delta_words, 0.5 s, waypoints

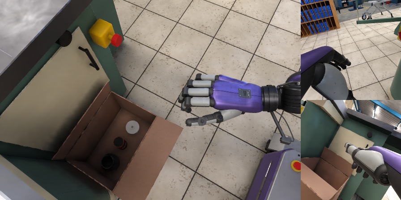R 134 757 228, -58 81 -2, -80 -56 21, 0, tips 112 167 140, 40 141 183, 9 147 194, -23 137 185, -56 120 159. L -55 687 -318, -36 91 20, 47 0 88, 168, tips 26 18 216, 37 -182 218, 7 -183 219, -22 -184 213, -49 -181 180. Camera 1193, -6 93 36, 100 6 0

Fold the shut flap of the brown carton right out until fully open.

done
